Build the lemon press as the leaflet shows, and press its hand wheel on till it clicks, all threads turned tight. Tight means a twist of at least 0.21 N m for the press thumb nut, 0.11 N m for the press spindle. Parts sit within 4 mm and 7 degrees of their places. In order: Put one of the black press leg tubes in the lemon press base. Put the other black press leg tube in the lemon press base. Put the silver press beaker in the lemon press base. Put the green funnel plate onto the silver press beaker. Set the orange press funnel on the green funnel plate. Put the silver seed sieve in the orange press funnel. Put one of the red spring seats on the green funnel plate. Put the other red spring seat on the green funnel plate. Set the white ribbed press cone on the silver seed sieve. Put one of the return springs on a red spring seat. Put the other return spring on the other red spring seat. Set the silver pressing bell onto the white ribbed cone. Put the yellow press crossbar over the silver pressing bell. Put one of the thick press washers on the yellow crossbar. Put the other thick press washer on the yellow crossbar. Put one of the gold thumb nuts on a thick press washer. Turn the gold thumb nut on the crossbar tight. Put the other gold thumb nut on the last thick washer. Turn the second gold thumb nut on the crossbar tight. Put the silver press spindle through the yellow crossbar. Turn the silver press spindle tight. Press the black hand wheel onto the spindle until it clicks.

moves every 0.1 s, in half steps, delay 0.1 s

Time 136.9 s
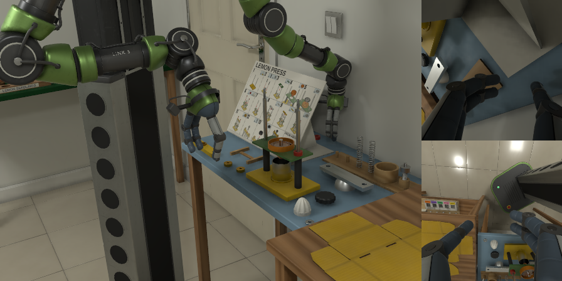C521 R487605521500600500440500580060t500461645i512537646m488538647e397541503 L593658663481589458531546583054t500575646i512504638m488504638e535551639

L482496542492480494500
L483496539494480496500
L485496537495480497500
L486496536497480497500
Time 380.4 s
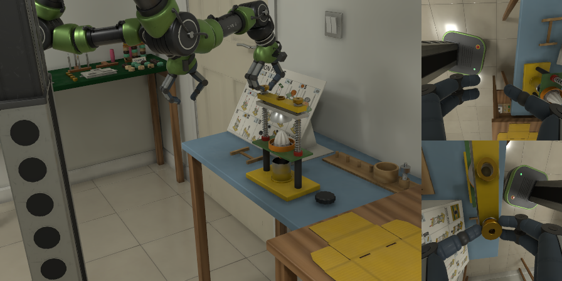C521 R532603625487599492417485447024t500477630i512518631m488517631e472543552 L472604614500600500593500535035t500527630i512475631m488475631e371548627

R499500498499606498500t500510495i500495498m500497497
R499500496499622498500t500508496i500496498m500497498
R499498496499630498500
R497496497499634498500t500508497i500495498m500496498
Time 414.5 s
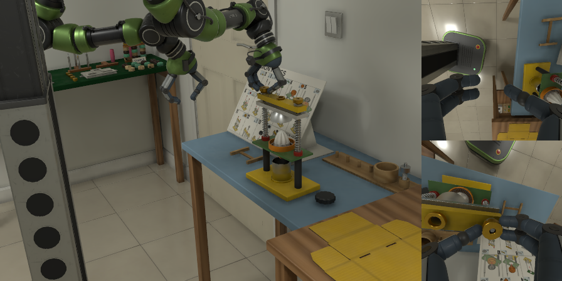C521 R532604626490599510431486571022t500479629i512519630m488518631e476534562 L472604614500600500593500535035t500527630i512475631m488475631e371548627

R497498499500622500500i500491496m500492496
R497496499500630500500t500511495
R497496499500632500500t500512494i500489496m500491496
R497496499500632500500t500514493i500488495m500489496
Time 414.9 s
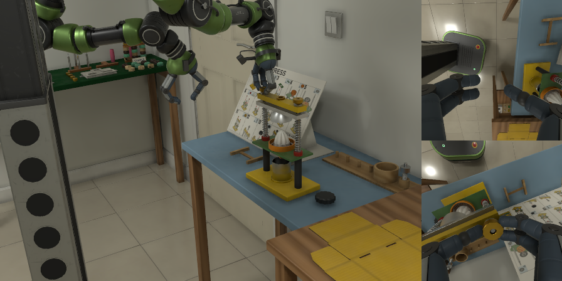C521 R532604626498599515484485598020t500481628i512518630m488517630e481528566 L472604614500600501594500535035t500527630i512475631m488475631e371548627

R499496498500632500500t500516491i500487494m500488495
R499496498501632502500
R499496498501634502500m500489494
R499496498501632502500
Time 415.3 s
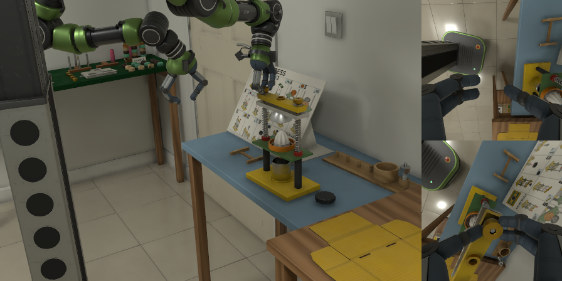C521 R532604626509599513553485583019t500481628i512518630m488517630e485524568 L472604614500600501593500535035t500527630i512475631m488475631e371548627

R499496498501618502500
R499496498501600502500
R499498498501588502500
R499496498502582499500
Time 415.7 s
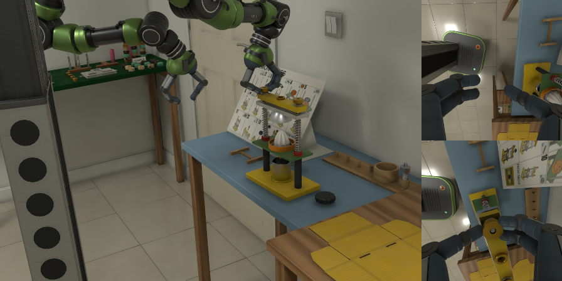C521 R532604626514599504593485533020t500481628i512518630m488517630e486525565 L472604614500600500593500536035t500527630i512475631m488475631e371548627

R499496498502582499500
R499496498502580499500
R499496498502582499500
R501498496500578500500
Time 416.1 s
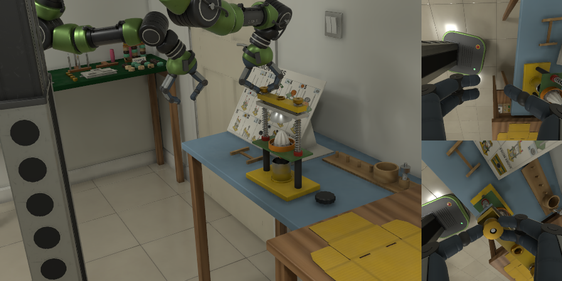C521 R532604626515599498598485489020t500481628i512517630m488518630e485529561 L472604614500600500593500535035t500527630i512475631m488475631e371548627

R500498494500556500500t500514492i500490494m500485492
R499498492502532499500
R497498490502514499500i500492495
hold
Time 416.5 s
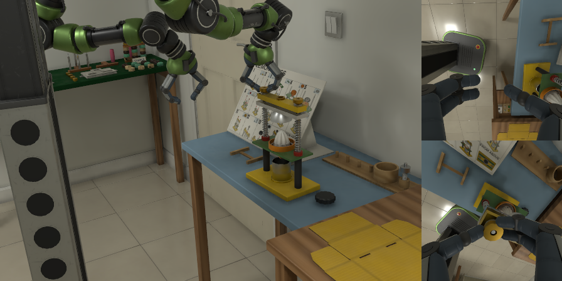C521 R532604626513599493589485457018t500482628i512514629m488520631e484532559 L472604615500600500593500535035t500527630i512475631m488475631e371548628

hold
hold
R499498492499522498500
R499498492499544498500
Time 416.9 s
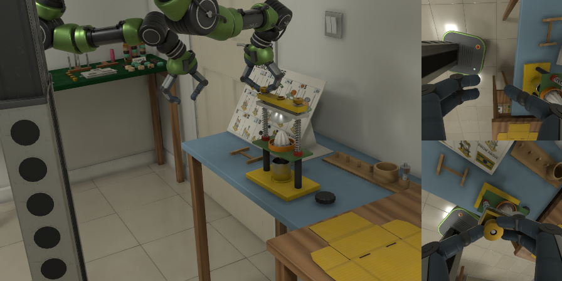C521 R532604626512599493588486456018t500482628i512514629m488519631e483533558 L472604615500600500594500535035t500527630i512475631m488475631e371548628

R499498492499560498500
R499498490502564499500t500513494m500484491
R497498490502548499500
R497498490501530497500
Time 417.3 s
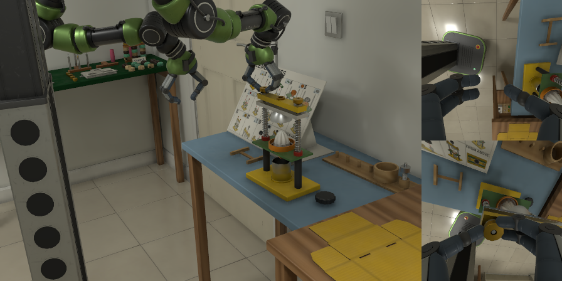C521 R532604626510599490574485435018t500482628i512514629m488519631e482535556 L472604614500600500593500535035t500527630i512475631m488475631e371548628

hold
hold
hold
hold
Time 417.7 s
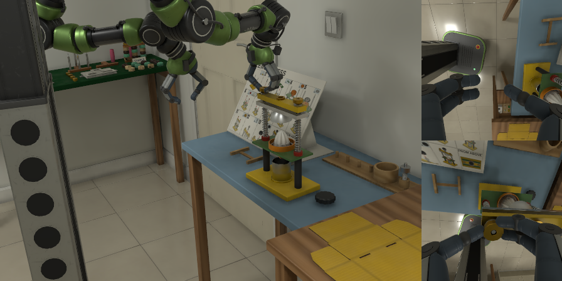C521 R532604626509599489566486426018t500482628i512514630m488519631e481536555 L472604614500600500593500535035t500527630i512475631m488475631e371548628

R497498497500500500500
hold
hold
Ri500493496m500483490
R497498497500500500500
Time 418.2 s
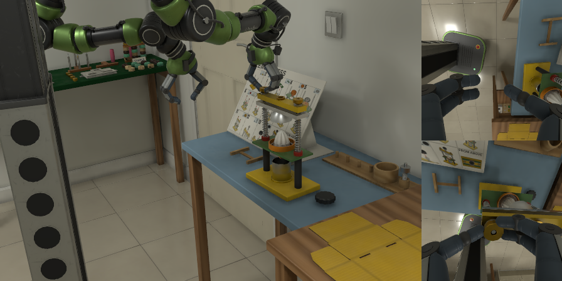C521 R532604626509599489567486427018t500482628i512514630m488519631e481536556 L472604614500600501594500535035t500527630i512475631m488475631e371548628

hold
hold
hold
R497498497500500500500
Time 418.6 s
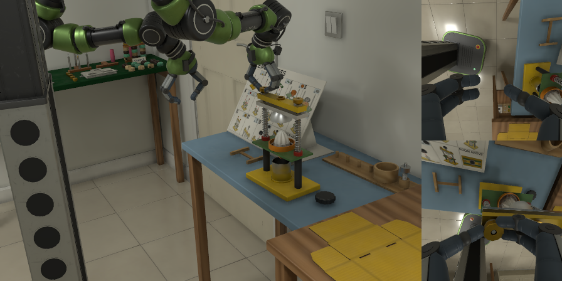C521 R532604626508599489567487427018t500482628i512514630m488519631e482535556 L472604614500600500593500535035t500527630i512475631m488475631e371548627

hold
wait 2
Rt500511495i500494497m500486492
R496498495501504496500t500504498i500498499m500494497
R497498490500506494500t500499500i500501500m500501500
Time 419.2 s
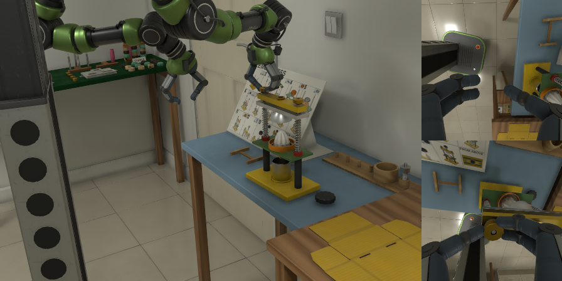C521 R532604626507599489568487428018t500482628i512514630m488519631e482535556 L472604614500600500593500535035t500527630i512475631m488475631e371548627

Rt500498500i500502500m500502500
Rt500497500i500504500m500502500
R495498491499502498500t500497500i500504500m500503500
Rt500491500i500512499m500507499
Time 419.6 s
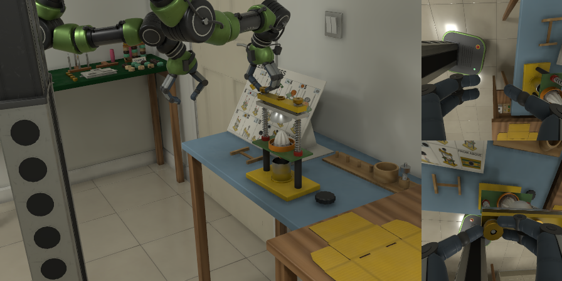C521 R532604626509599489566486426024t500479628i512517630m488522631e481536555 L472604615500600500593500536035t500527630i512475631m488475631e371548628

Rt500490501i500513500
Rt500494501m500504500
Rt500499501i500503501
hold
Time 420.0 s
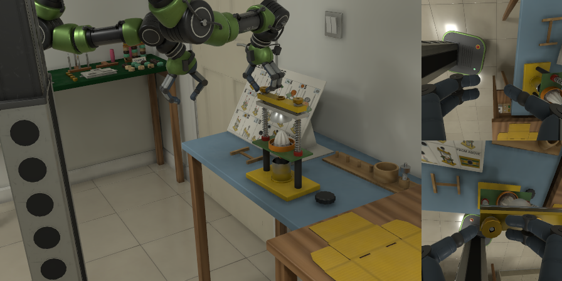C521 R532604625509599489565485426042t500470629i512529630m488528630e480537555 L472604614500600501594500535035t500527630i512475631m488475631e371548627

R499484498i500498500
R498466494499498498500
R480460471498482494500
R460468441497464490500
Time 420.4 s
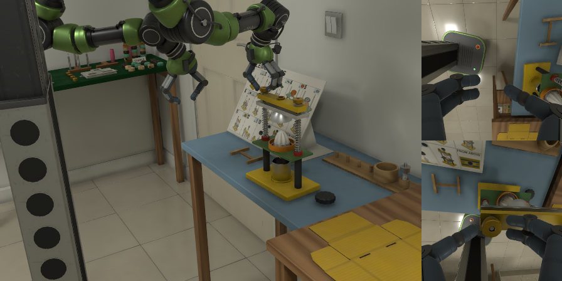C521 R532602626510599489565485426041t500471630i512528631m488528631e480537555 L472604614500600500593500536035t500527630i512475631m488475631e371548627

R445494415495444485500
R444520398494430483500
R453544393496422480500
R464558396496418480500
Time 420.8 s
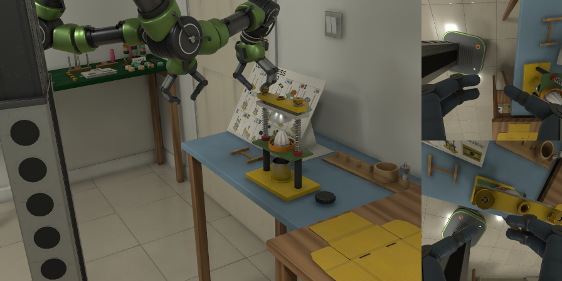C521 R526600615520598491581479445040t500471630i512528630m488528631e472546546 L472604614500600500593500535035t500527630i512475631m488475631e371548627

R481566401498418482500
R493572408499418485500
R505572412501416489500
R513570416501416491500
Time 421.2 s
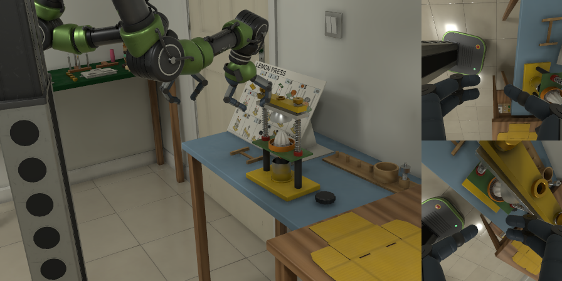C521 R522610599532595502594469485040t500471630i512528630m488528631e462554533 L472604614500600500593500535035t500527630i512475631m488475631e371548627

R522566417502416493500
R529564419501416496500
R533558420499414498500
R535552421498414501500
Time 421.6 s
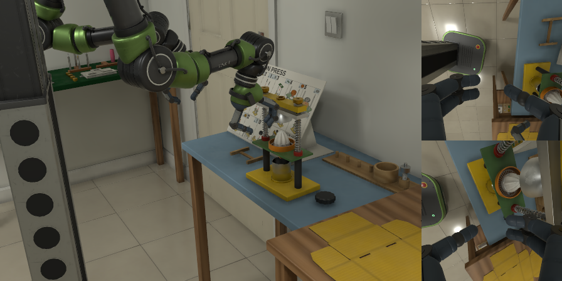C521 R525620588532593516591465523040t500471630i512528630m488528631e458556526 L472604614500600500593500535035t500527630i512475631m488475631e371548627

R538546423495414504500
R539540424493416504500
R539534424490416503500
R536530423490416501500
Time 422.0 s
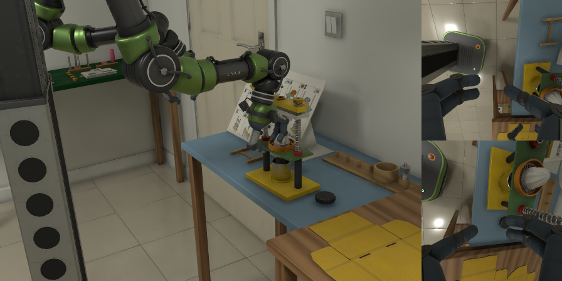C521 R531629574519594528567466567040t500471630i512528630m488528631e461555524 L472604614500600501593500535035t500527630i512475631m488475631e371548627

R534526422489416499500
R534520422489416499500
R534516424487416498500
R532512422486416496500
